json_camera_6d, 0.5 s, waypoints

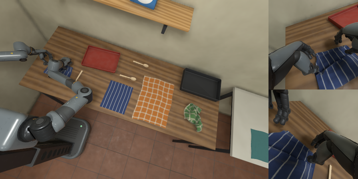R -594 -213 1185, -13 33 94, 27 -90 35, 40, tips 17 19 124, 26 75 125, 6 75 125, -13 40 67. L -739 -252 1154, 17 64 75, -23 77 -60, 36, tips 17 -21 123, 26 -73 124, 6 -73 125, -13 -40 67. Base. Camera 1146, 11 -33 -94
{"right": {"position": [-0.594, -0.213, 1.185], "rotation": [-0.956, -0.294, -0.026, 0.266, -0.898, 0.350], "gripper": 0.040, "thumb": [0.017, 0.019, 0.124], "index": [0.026, 0.075, 0.125], "middle": [0.006, 0.075, 0.125], "ring": [-0.013, 0.040, 0.067]}, "left": {"position": [-0.739, -0.252, 1.154], "rotation": [0.958, 0.075, -0.277, -0.232, 0.769, -0.596], "gripper": 0.036, "thumb": [0.017, -0.021, 0.123], "index": [0.026, -0.073, 0.124], "middle": [0.006, -0.073, 0.125], "ring": [-0.013, -0.040, 0.067]}, "base": [0.000, 0.000, 0.000]}

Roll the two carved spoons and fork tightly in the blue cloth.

{"right": {"position": [-0.598, -0.206, 1.209], "rotation": [-0.957, -0.290, -0.013, 0.268, -0.900, 0.344], "gripper": 0.039, "thumb": [0.017, 0.019, 0.124], "index": [0.026, 0.075, 0.125], "middle": [0.006, 0.075, 0.125], "ring": [-0.013, 0.040, 0.066]}, "left": {"position": [-0.744, -0.255, 1.153], "rotation": [0.955, 0.055, -0.291, -0.233, 0.746, -0.624], "gripper": 0.036, "thumb": [0.017, -0.021, 0.123], "index": [0.026, -0.073, 0.124], "middle": [0.006, -0.073, 0.125], "ring": [-0.013, -0.040, 0.067]}, "base": [0.000, 0.000, 0.000]}
